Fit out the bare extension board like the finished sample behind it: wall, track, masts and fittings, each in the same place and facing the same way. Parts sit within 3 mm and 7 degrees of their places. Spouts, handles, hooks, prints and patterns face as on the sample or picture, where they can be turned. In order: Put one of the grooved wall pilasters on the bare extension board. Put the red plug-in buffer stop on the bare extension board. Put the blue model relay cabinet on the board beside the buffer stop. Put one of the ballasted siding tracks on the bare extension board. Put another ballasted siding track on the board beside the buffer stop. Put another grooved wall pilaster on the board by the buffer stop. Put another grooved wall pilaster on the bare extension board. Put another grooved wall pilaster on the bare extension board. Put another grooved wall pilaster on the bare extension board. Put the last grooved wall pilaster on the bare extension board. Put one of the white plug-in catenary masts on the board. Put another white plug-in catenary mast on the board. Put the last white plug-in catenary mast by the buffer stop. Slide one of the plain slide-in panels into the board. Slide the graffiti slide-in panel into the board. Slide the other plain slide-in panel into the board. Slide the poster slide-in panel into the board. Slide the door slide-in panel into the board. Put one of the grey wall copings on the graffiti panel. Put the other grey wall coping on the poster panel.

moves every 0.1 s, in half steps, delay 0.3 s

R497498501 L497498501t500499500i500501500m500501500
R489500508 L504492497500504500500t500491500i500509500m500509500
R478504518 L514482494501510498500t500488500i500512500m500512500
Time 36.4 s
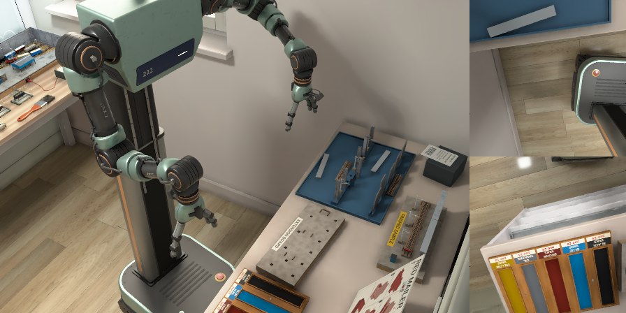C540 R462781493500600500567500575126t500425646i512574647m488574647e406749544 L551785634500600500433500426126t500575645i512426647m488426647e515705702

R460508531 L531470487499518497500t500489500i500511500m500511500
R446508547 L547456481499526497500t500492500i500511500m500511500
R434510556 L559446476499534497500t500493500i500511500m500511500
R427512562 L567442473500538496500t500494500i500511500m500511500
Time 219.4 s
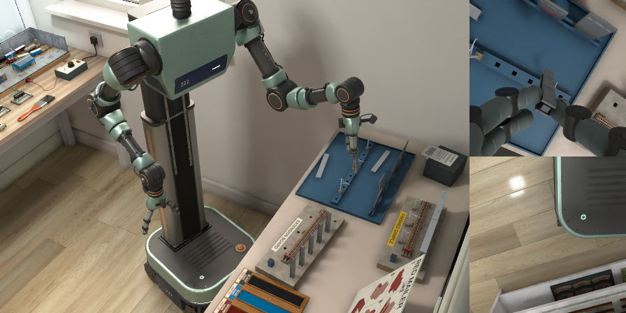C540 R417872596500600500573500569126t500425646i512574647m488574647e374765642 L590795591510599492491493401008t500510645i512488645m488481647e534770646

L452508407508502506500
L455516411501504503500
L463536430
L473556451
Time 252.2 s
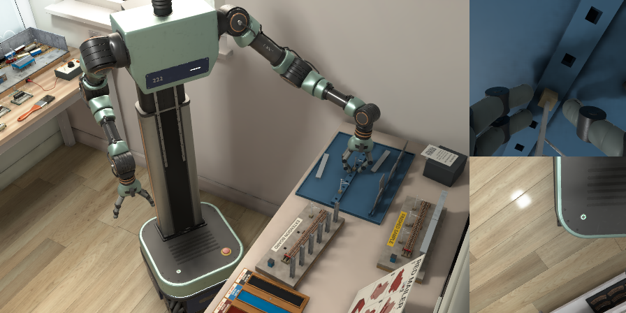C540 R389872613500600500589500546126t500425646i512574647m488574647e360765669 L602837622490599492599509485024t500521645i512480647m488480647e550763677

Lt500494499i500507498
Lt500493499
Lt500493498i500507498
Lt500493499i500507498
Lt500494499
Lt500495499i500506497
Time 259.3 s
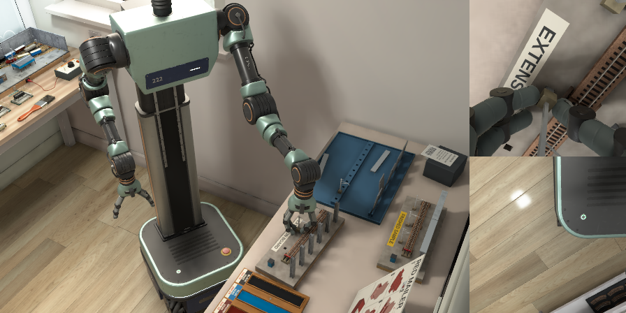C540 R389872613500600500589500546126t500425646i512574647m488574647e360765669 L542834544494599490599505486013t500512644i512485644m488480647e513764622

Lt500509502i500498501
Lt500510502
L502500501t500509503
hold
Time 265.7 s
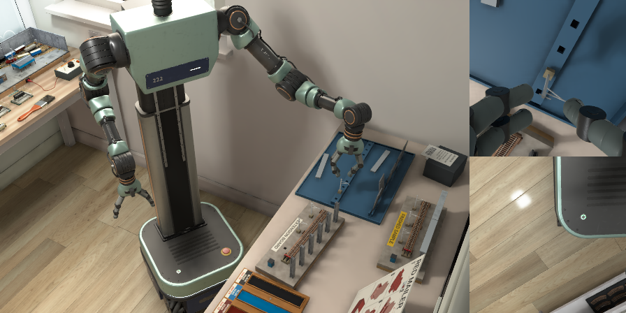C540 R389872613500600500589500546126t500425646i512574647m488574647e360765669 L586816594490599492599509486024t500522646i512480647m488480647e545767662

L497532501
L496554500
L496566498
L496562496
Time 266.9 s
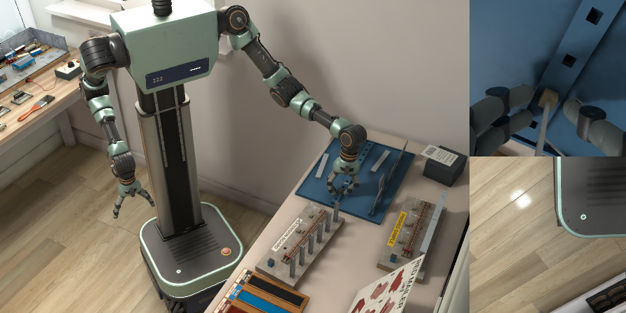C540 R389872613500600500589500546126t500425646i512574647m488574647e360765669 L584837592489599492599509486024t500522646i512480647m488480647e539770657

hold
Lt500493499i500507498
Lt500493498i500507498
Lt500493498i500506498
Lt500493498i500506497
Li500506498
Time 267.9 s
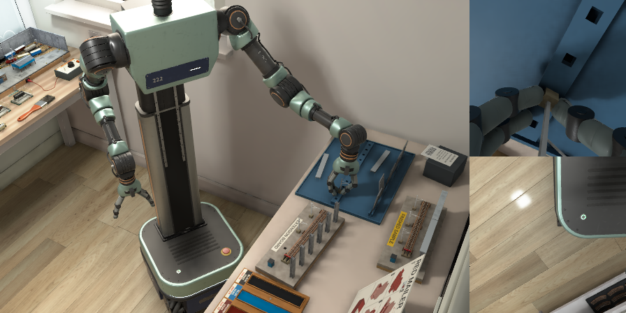C540 R389872613500600500589500546126t500425646i512574647m488574647e360765669 L584837592490599492599509486010t500511644i512489644m488480647e539770657

L497488501
L497476501
L499464502
L496456500
L480448486500502500500
L463442471
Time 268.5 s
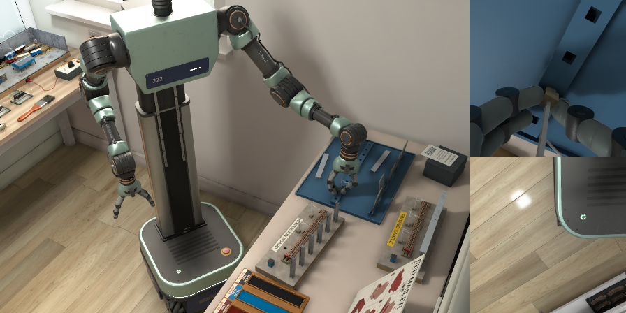C540 R389872613500600500589500546126t500425646i512574647m488574647e360765669 L584835592490599492599509486010t500511644i512489645m488480647e539770657

L452440458500504500500
L445440453500504500500
L447444454500504500500
L453452459502504501500
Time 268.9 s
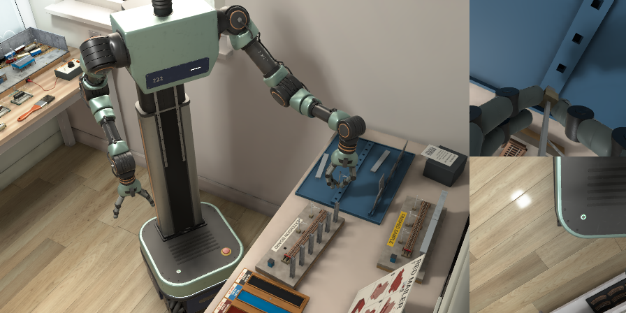C540 R389872613500600500589500546126t500425646i512574647m488574647e360765669 L580824588490599492598509485010t500511644i512489645m488480647e539770657

L463464471
L476474481500502500500
L488488492
hold
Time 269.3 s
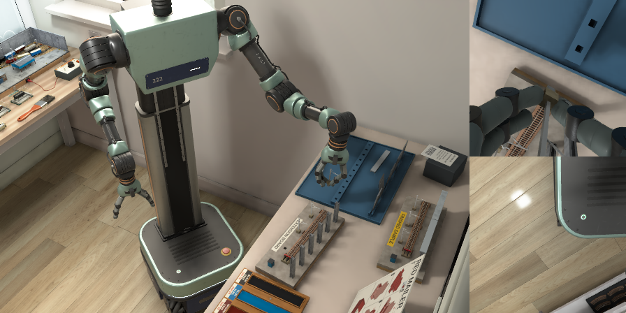C540 R389872613500600500589500546126t500425646i512574647m488574647e360765669 L570813579489599493598509482010t500511644i512489645m488480647e534771649

L499498502
hold
hold
hold
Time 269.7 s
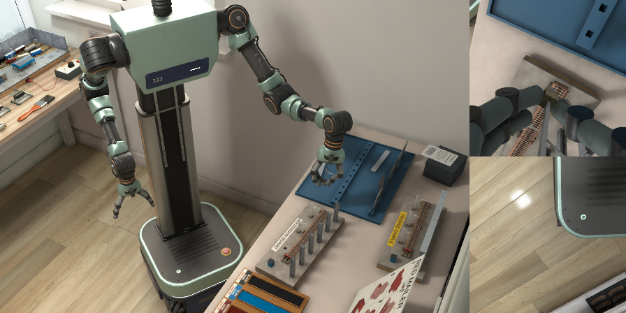C540 R389872613500600500589500546126t500425646i512574647m488574647e360765669 L567810576489599493598509481010t500511644i512489645m488480647e533771646

B502497500
B508488500
B516474500
B523462501
B528455501
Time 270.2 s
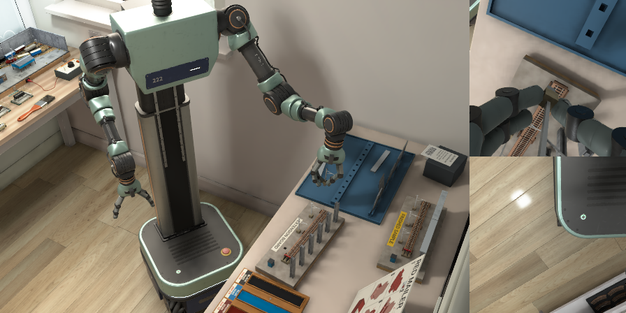C540 R388872612499600500589501546126t500425646i512574647m488574647e359765667 L566810575489599492598509481010t500511644i512489645m488480647e532771644

B530451500
B530452500
B526458501
B520468501
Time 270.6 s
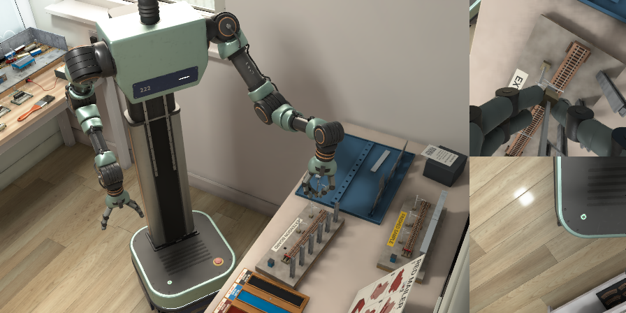C540 R378872596500600500589500546126t500425646i512574647m488574647e351765654 L556810559489599493598509481010t500511644i512489645m488480647e524771632

B512480500
hold
hold
hold
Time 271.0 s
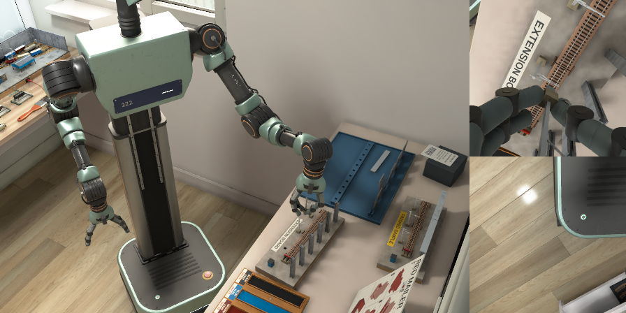C540 R368873579500600501589500546126t500425646i512574647m488574647e340765636 L546810542490599493598509482010t500511644i512489645m488480647e513771614

hold
hold
hold
hold
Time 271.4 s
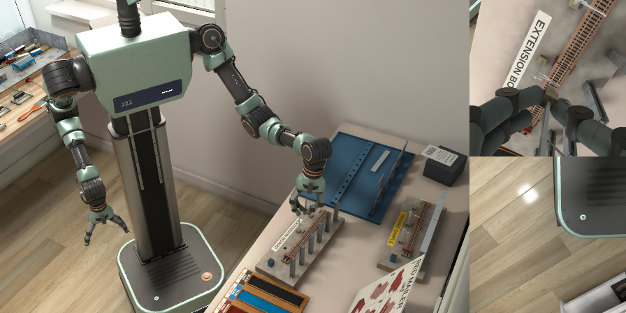C540 R368872579500600500589500546126t500425646i512574647m488574647e339765635 L546810543489599493598509482010t500511644i512489645m488480647e512771612

hold
hold
hold
L488508492
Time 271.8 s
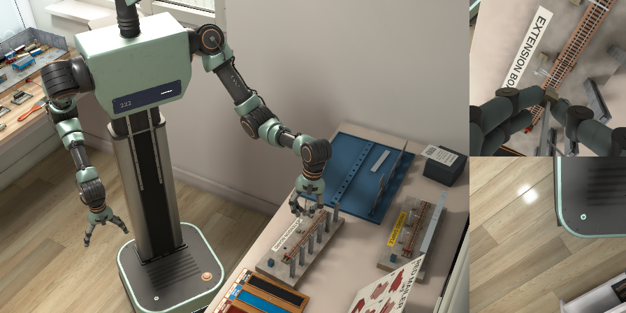C540 R368872579500600500589500546126t500425646i512574647m488574647e339765635 L546810542489599493598509481010t500511644i512489645m488480647e512771612

L477518479500502500500
L461534467500504500500
L450546457500504500500
L442552451500504500500
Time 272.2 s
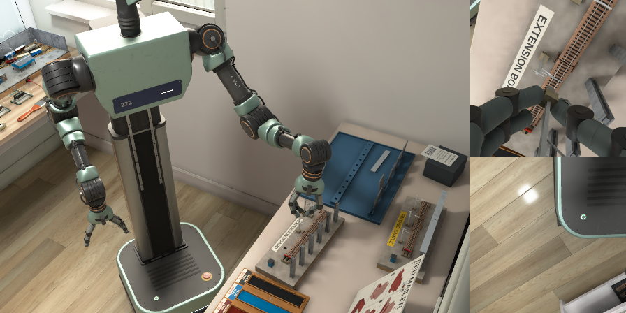C540 R368872579500600500589500546126t500425646i512574647m488574647e339765635 L545812541489599493598509481010t500511644i512489645m488480647e511771611

L442552451498506499500
L457544465
L476534481
L490526493
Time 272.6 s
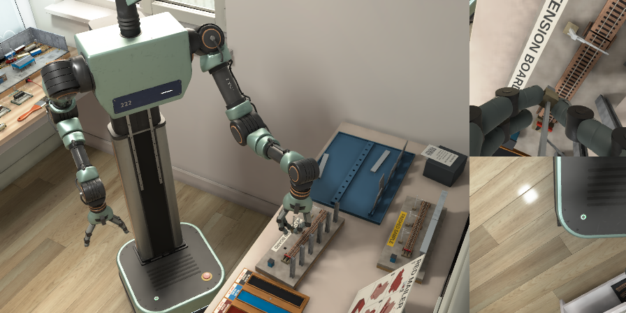C540 R368872579500600500589500546126t500425646i512574647m488574647e339765635 L532823530489599493597510477010t500511644i512489645m488480647e500772602

L497520501
L499510502
hold
hold
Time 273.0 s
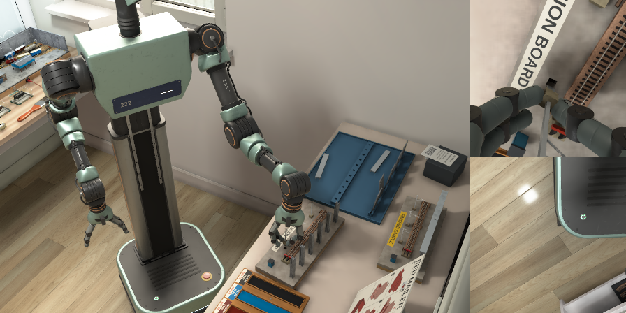C540 R368872579500600500589500546126t500425646i512574647m488574647e339765635 L529829527489599493597509477010t500511644i512489645m488480647e497772601

L499498502
hold
L499500502500496500500
L499502502499492497500
L499504502497488496500
L499504502497488496500
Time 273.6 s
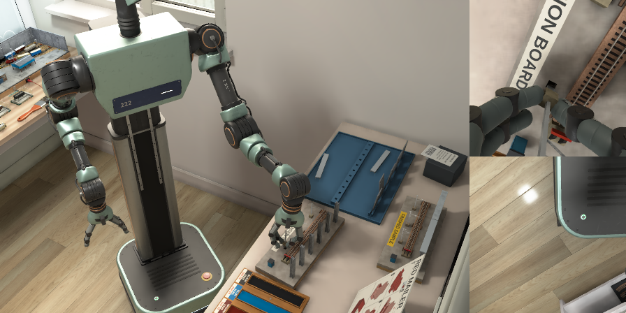C540 R368872579500600500589500546126t500425646i512574647m488574647e339765635 L529831527489599493597509477010t500511644i512489645m488480647e497772601

hold
hold
hold
L499500502
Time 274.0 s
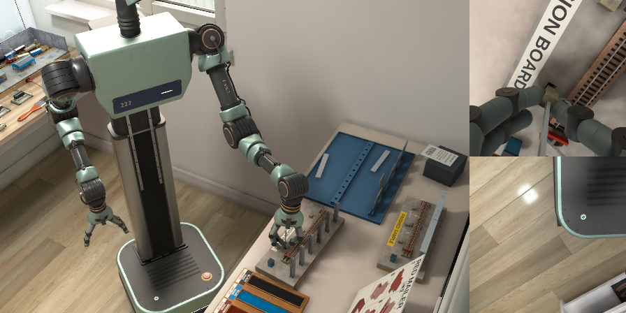C540 R368872579500600500589500546126t500425646i512574647m488574647e339765635 L529832527492599491599507485010t500511644i512489645m488480647e496774602

L499502502500498500500
L499506502
L499506502
L499504502
hold
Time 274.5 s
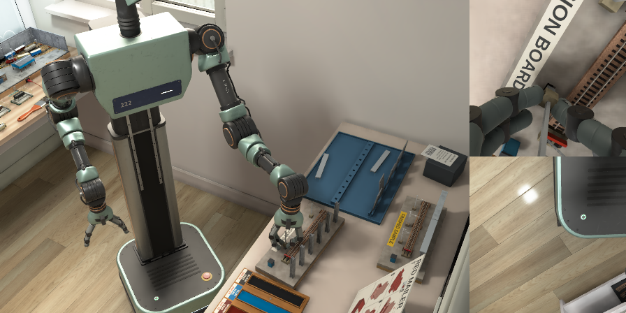C540 R368872579500600500589500546126t500425646i512574647m488574647e339765635 L530832527492599491599507485010t500511644i512489645m488480647e496774602

hold
hold
Lt500503499i500497499
hold
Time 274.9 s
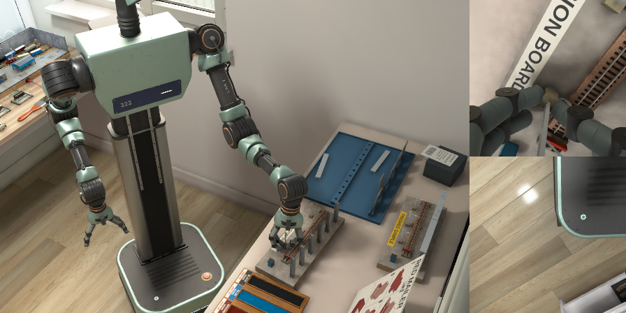C540 R368872579500600500589500546126t500425646i512574647m488574647e339765635 L530833527492599491599507486009t500511644i512489645m488480647e496774602

Lt500503499
Lt500504499i500497499
Lt500506501i500495501
Lt500506502i500495502
Lt500506503i500498502
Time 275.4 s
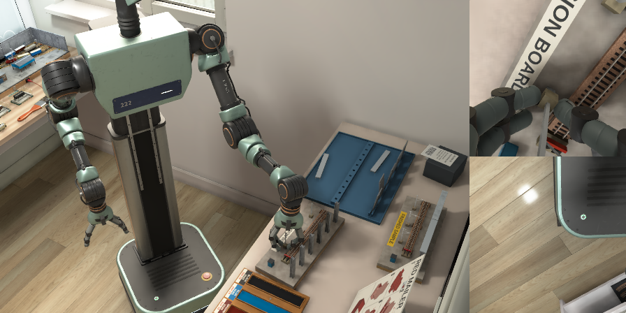C540 R368872579500600500589500546126t500425646i512574647m488574647e339765635 L530834527492599491599507486014t500514643i512486644m488480647e496774602

Lt500506502i500498501
Lt500507503i500499501
Lt500508503
hold
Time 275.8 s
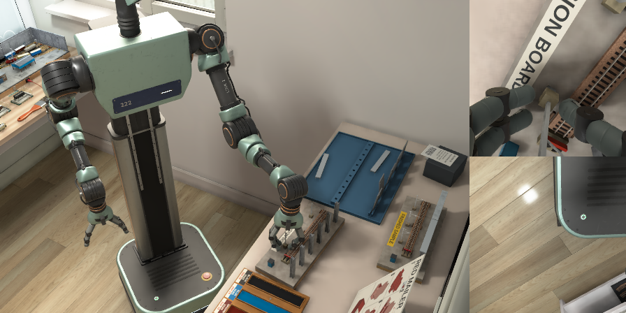C540 R367872579500600500589500546126t500425646i512574647m488574647e339765635 L529833527492599491599507485020t500518644i512482645m488480647e496774602

Lt500508502
L504500502t500502500i500499501
L506490505
L509476509
L507460513
L505448512
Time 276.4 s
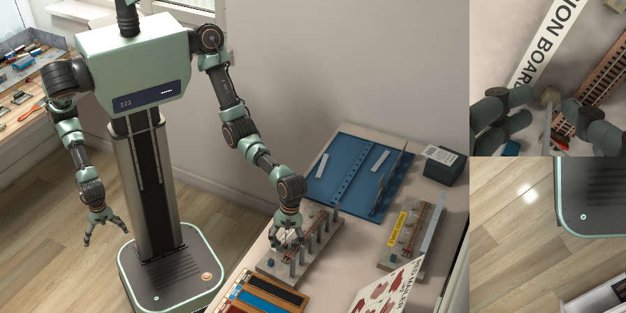C540 R367872579500600500589500546126t500425646i512574647m488574647e339765635 L529833527492599491599507486023t500520645i512480646m488480647e496774602

L503436508
L498432504
L490442502504500493500
L480460499505500485500
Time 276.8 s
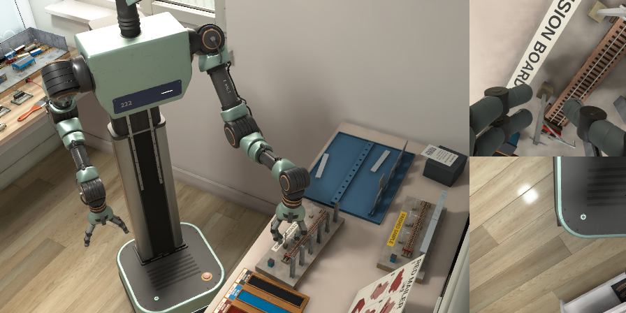C540 R368872579500600500589500546126t500425646i512574647m488574647e339765635 L531825529492599491599507486025t500521645i512479647m488480647e497774604

L467480499509500478500
L462498499510500476500
L470510501508500479500
L484518501504500487500
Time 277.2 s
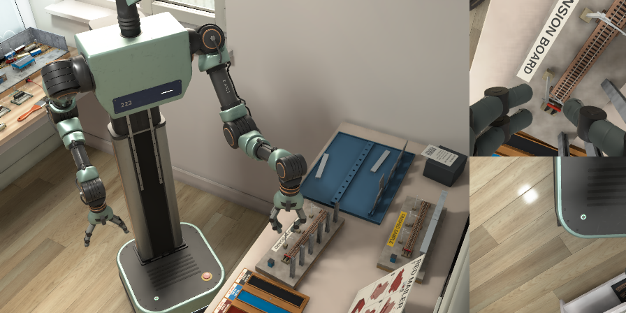C540 R368872579500600500589500546126t500425646i512574647m488574647e339765635 L529813529499600493599500486025t500521645i512479647m488480647e492775601

L494520504
L500518504
L501514503
L498514504
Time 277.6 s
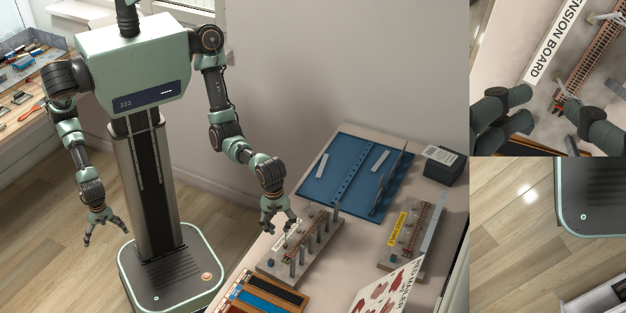C540 R367872579500600500589500546126t500425646i512574647m488574647e339765635 L524815529512599498598488485025t500521645i512479647m488480647e484776600

L498518504
L499520502
hold
L498512504
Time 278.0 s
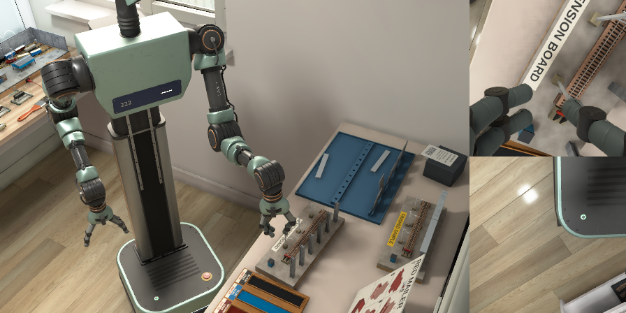C540 R367872579500600500589500546126t500425646i512574647m488574647e339765635 L524818529513599498598487485024t500521645i512479647m488480647e483776601

L498502504t500501502
L498490504
L499474502t500501502
L500462500
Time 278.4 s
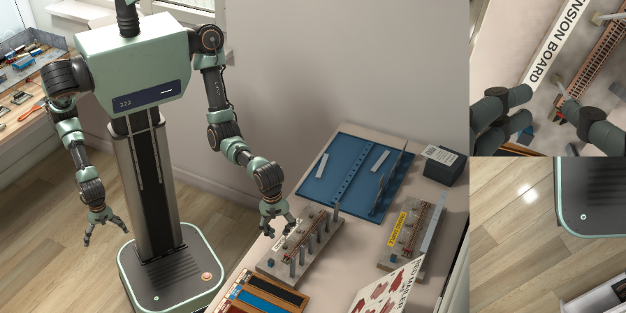C540 R367872579500600500589500546126t500425646i512574647m488574647e339765635 L524819529513599497598486486023t500520644i512479647m488480647e483777601

L499458502t500500499
L498462504
L499476502
hold
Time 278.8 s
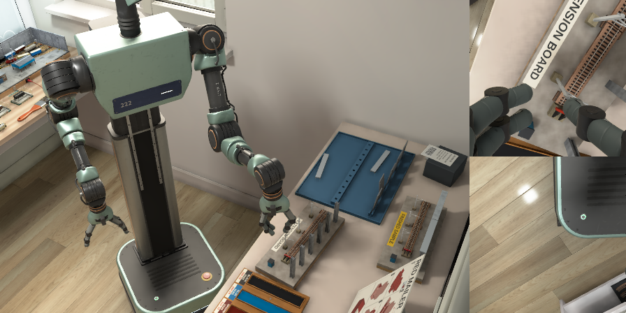C540 R368872579500600500589500546126t500425646i512574647m488574647e339765635 L524815529512599498598488485025t500522647i512479647m488480647e483776600

hold
hold
L506486505498494499500t500503500i500498500m500497500
L517476511498484499500
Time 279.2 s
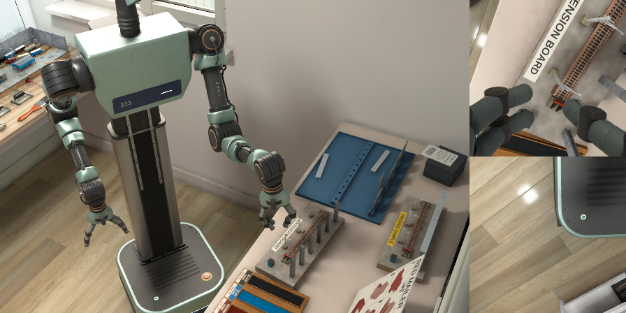C540 R368872579500600500589500546126t500425646i512574647m488574647e339765635 L524810529512599498598488485025t500521645i512479647m488480647e484775599

L537476520496466500500
L556484530491450500500
L569492537488440501500
L573496541488436501500
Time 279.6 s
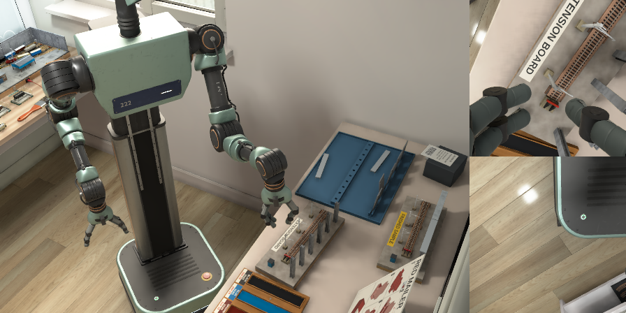C540 R367872579500600500589500546126t500425646i512574647m488574647e339765635 L526807531513599498599487494029t500524645i512478647m488478647e485775599

L573500541488436501500
L571502537488436501500
L571502537488436501500
L573502538488434501500
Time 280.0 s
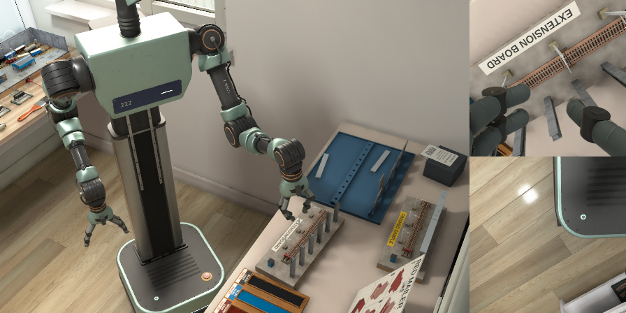C540 R368872579500600500589500546126t500425646i512574647m488574647e339765635 L541806538513599496592489538030t500524645i512478647m488477647e497775605

L573502538488434501500
L572502540487436503500
L570500539487436503500
L573500538487434503500
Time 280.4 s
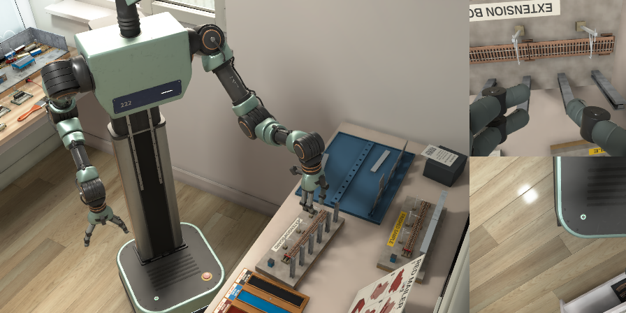C540 R368872579500600500589500546126t500425646i512574647m488574647e339765635 L559807547515599494558496581030t500524645i512478647m488477647e512772616

L571500537486436502500
L571502537486438502500
L571502537487436503500
L573500538487434503500
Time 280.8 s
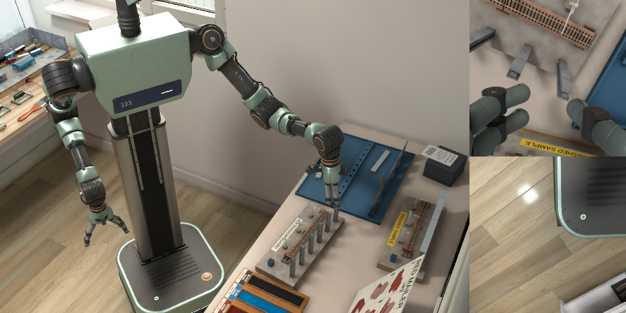C540 R368872579500600500589500546126t500425646i512574647m488574647e339765635 L573807554516599493520504598030t500524645i512478647m488477647e520768622

L573500538485434504500
L573500538485434504500
L571502537485436504500
L569504537487438505500
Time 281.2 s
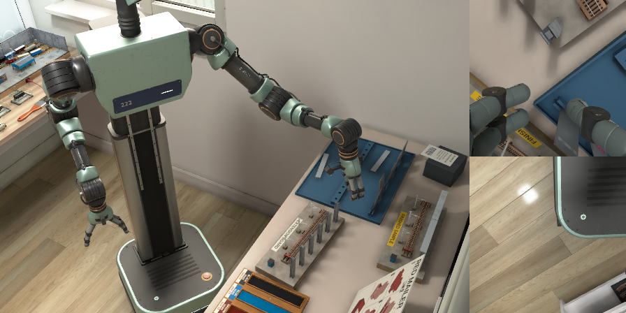C540 R368872579500600500589500546126t500425646i512574647m488574647e339765635 L591808563517598491467515593030t500524645i512478647m488477647e529761628

L565508535487440505500
L560512532487446503500
L540520522490462502500
L522522513496478500500
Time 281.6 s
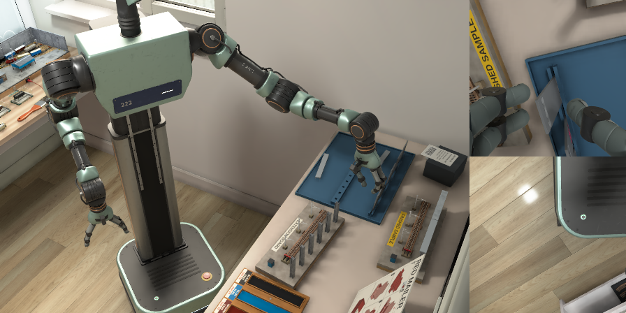C540 R368872579500600500589500546126t500425646i512574647m488574647e339765635 L607810570518598489428521566030t500524645i512478647m488477647e535754628

L506512505
L499502502
hold
L497496501500500500500
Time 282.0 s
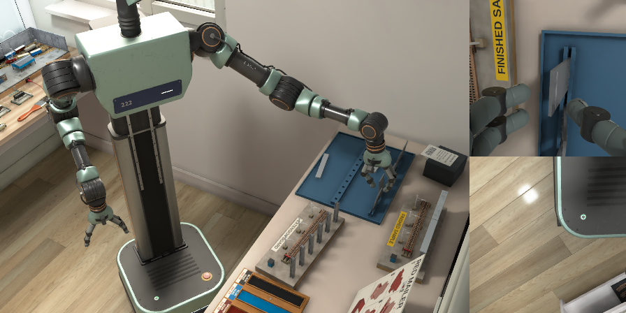C540 R368872579500600500589500546126t500425646i512574647m488574647e339765635 L613814574519597488417522550030t500524645i512478647m488477647e536752626

hold
hold
L496510500
L493522501
L493528501500498500500
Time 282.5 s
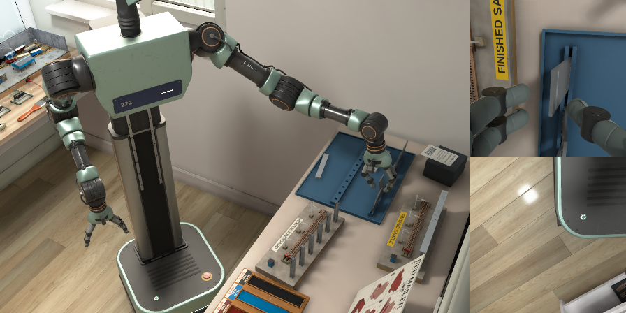C540 R368872579500600500589500546126t500425646i512574647m488574647e339765635 L613814574519597488417522550030t500524645i512478647m488477647e536752625

L493528501
L495524502
L494518504
L496510503
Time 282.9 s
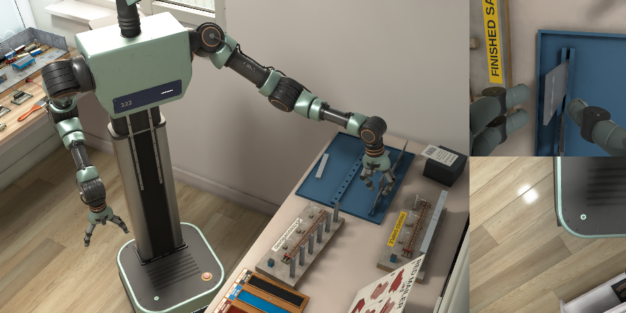C540 R368872579500600500589500546126t500425646i512574647m488574647e339765635 L612819574519598488416522550030t500524645i512478647m488477647e535753624

hold
hold
hold
hold
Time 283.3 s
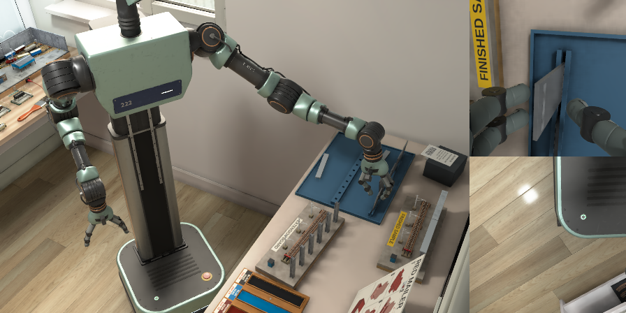C540 R368872579500600500589500546126t500425646i512574647m488574647e339765635 L612824574519598489416522550030t500524645i512478647m488477647e535753623

Lt500496501i500503501m500503501
Lt500494500
Lt500493499
Lt500492498i500504500m500503500
Lt500493498i500504500m500504500
Lt500493499i500504500
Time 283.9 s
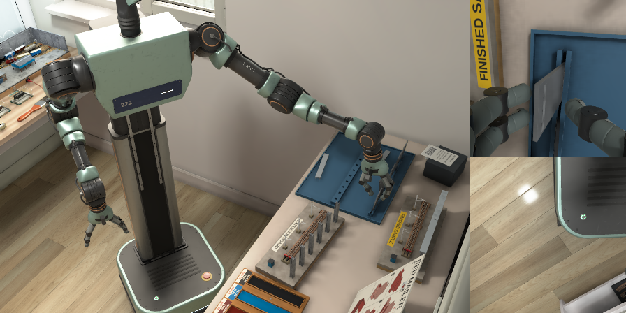C540 R368872579500600500589500546126t500425646i512574647m488574647e339765635 L612823574519598488416522550025t500521646i512479648m488479648e535753623

Lt500494499i500505500m500504500
Lt500494498i500505499m500504499
Lt500493498i500505499m500504500
Lt500494498i500504499m500504499
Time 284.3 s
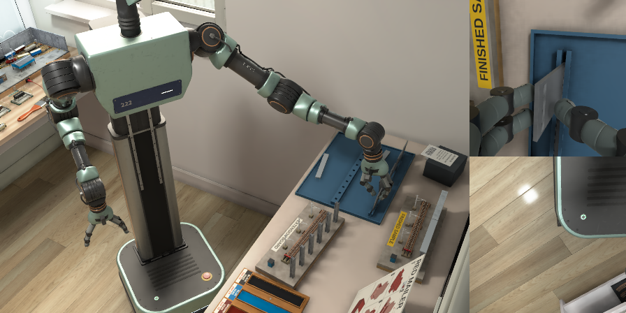C540 R368872579500600500589500546126t500425646i512574647m488574647e339765635 L612823574519598488416522550013t500513644i512483648m488482648e535753623

Lt500494498m500504499
Lt500495499i500504499m500504499
L497494501i500506498m500504499
L498484499m500504500
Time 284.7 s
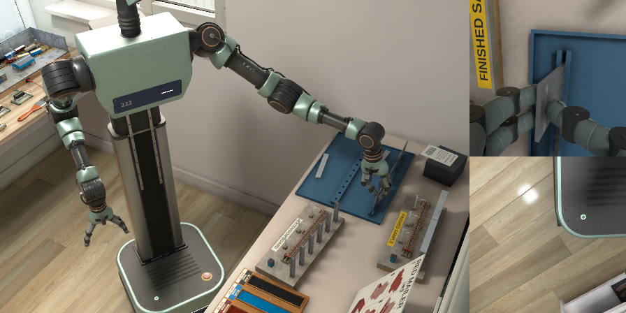C540 R368872579500600500589500546126t500425646i512574647m488574647e339765635 L612823574519598489416522550001t500505642i512488647m488487647e535753623

L500470500t500496499i500507498
L500452500m500505499
L496438500m500507498
L486424493
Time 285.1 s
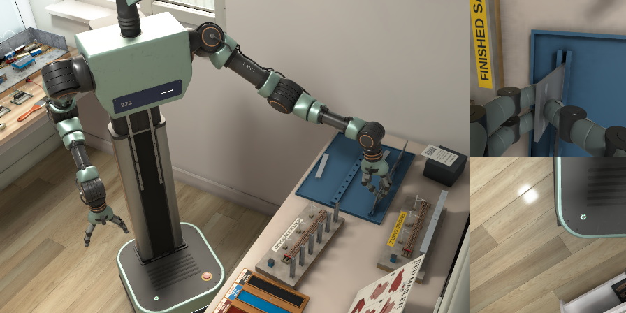C540 R368872579500600500589500546126t500425646i512574647m488574647e339765635 L612822574519598489416522550000t500504643i512488647m488488647e535753623

L473416482500502500500
L448430465
L426450447499504497500
L412470438
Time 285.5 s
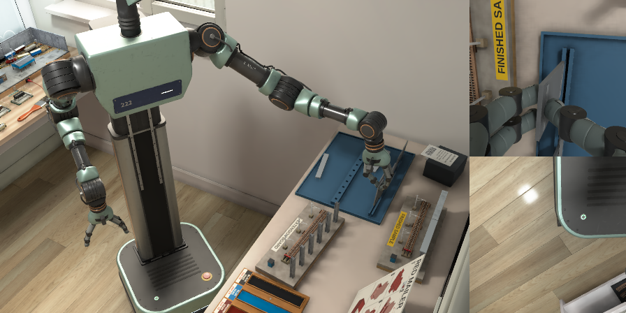C540 R368872579500600500589500546126t500425646i512574647m488574647e339765635 L611810573519597488416522550000t500505643i512489647m488489648e536753627

L410478435497504496500
L410484435
L408484434498504499500
L408484434498504499500
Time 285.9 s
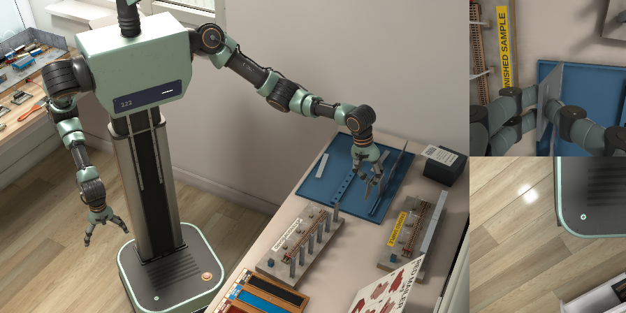C540 R368872579500600500589500546126t500425646i512574647m488574647e339765635 L598799563520597488418524551000t500505644i512489647m488489648e533757628

L409484437497504496500
L410484438
L410484438499504497500
L410484435498504499500
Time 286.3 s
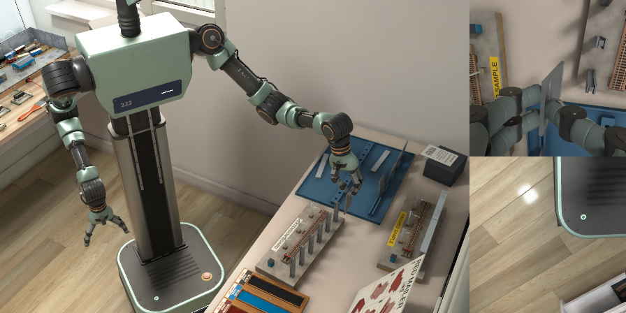C540 R368872579500600500589500546126t500425646i512574647m488574647e339765635 L578796549522597486419526553000t500505644i512489647m488489648e524764620

L410484435496504498500
L413484437497504496500
L420486445
L438494458498502499500
